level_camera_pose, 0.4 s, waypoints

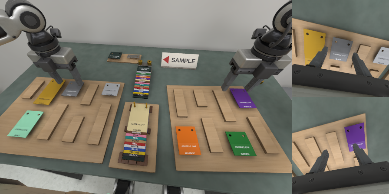R 294 300 278, 0 100 0, 100 0 -4, 66. L -278 322 330, 0 100 0, 100 0 -10, 66. Base. Head 6 52. Camera 374, 0 78 62, 100 0 0
R574575320500600500600500496066 L430581333500600500600500490066 B500500500 E500500

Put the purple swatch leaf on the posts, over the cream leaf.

R587582323500600500600500498066 L431580333
